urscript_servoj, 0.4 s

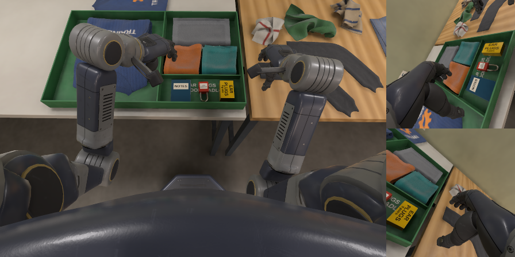R joints -21 9 28 124 1 -85 -8, 462 -219 148, 18 -1 -98, 98 -1 18, 83, tips 15 -2 124, 21 96 126, 4 96 125, -12 97 121, -28 97 106. L joints 17 23 -30 119 22 -94 -14, 457 91 175, 15 2 -99, -78 62 -11, 82, tips 15 2 125, 21 -95 126, 4 -95 125, -12 -95 122, -27 -93 108. Torso joints 597. Base. Head 0 69. Camera 89 0 632, 36 0 -93, 0 -100 0
servoj([-0.3733, 0.1596, 0.4965, 2.1597, 0.0220, -1.4808, -0.1318]) # right
rq_move(33) # right
set_thumb([0.015, -0.002, 0.124]) # right
set_index([0.021, 0.096, 0.126]) # right
set_middle([0.004, 0.096, 0.125]) # right
set_ring([-0.012, 0.097, 0.121]) # right
set_little([-0.028, 0.097, 0.106]) # right
servoj([0.2947, 0.4030, -0.5205, 2.0725, 0.3826, -1.6482, -0.2470]) # left
rq_move(38) # left
set_thumb([0.015, 0.002, 0.125]) # left
set_index([0.021, -0.095, 0.126]) # left
set_middle([0.004, -0.095, 0.125]) # left
set_ring([-0.012, -0.095, 0.122]) # left
set_little([-0.027, -0.093, 0.108]) # left
set_torso([0.597])
set_base([0.000, 0.000, 0.0000])
set_head([-0.0012, 1.1996])

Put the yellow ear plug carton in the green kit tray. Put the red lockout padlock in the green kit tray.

rq_move(34) # right
set_index([0.021, 0.095, 0.126]) # right
set_middle([0.004, 0.096, 0.126]) # right
servoj([0.3268, 0.3589, -0.4748, 2.1756, 0.2727, -1.6906, -0.1042]) # left
rq_move(21) # left
set_thumb([0.015, 0.005, 0.125]) # left
set_index([0.021, -0.099, 0.126]) # left
set_middle([0.004, -0.098, 0.125]) # left
set_ring([-0.012, -0.099, 0.122]) # left
set_little([-0.028, -0.099, 0.105]) # left
